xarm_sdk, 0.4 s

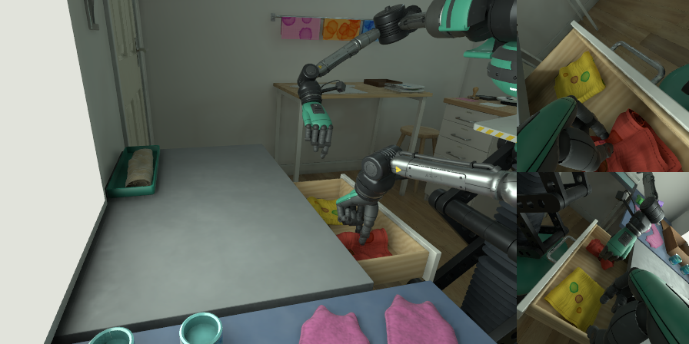R 352 -354 793, 1 0 -100, 1 100 0, 22, tips 15 22 124, 15 73 126, 7 44 74, -10 40 66, -21 39 59. L 348 -95 668, 2 21 -98, 11 97 21, 0, tips 15 -38 124, 17 -53 125, 7 -45 63, -10 -43 56, -22 -42 51. Base. Camera 731 447 1089, -22 -89 -39, -97 23 2
right.set_servo_cartesian([352.1, -353.6, 793.4, -179.8, 0.4, 179.3])
right.set_gripper_position(192)
right.move_thumb(15.3, 21.5, 124.2)
right.move_index(14.8, 72.7, 125.7)
right.move_middle(6.5, 43.6, 74.4)
right.move_ring(-10.0, 40.2, 66.0)
right.move_little(-21.0, 38.9, 59.4)
left.set_servo_cartesian([347.9, -95.0, 667.8, 168.1, 0.0, 173.4])
left.set_gripper_position(0)
left.move_thumb(14.8, -37.9, 123.8)
left.move_index(16.7, -53.2, 124.9)
left.move_middle(6.6, -44.9, 62.9)
left.move_ring(-9.9, -43.0, 55.7)
left.move_little(-21.7, -41.7, 50.6)
base.move(0.0, 0.0, 0.0)

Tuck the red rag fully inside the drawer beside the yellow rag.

right.set_gripper_position(191)
right.move_thumb(15.2, 21.6, 124.3)
right.move_index(14.7, 72.5, 125.7)
right.move_middle(6.5, 43.6, 74.8)
right.move_ring(-10.1, 40.3, 65.9)
right.move_little(-20.7, 38.8, 59.5)
left.set_servo_cartesian([349.0, -89.8, 667.6, 166.2, -0.4, 167.8])
left.set_gripper_position(3)
left.move_thumb(18.6, -64.7, 111.8)
left.move_index(21.5, -27.7, 111.4)
left.move_middle(6.6, -44.6, 63.4)
left.move_ring(-10.0, -43.3, 55.6)
left.move_little(-21.3, -41.7, 50.5)
base.move(0.0, 0.1, 0.0)
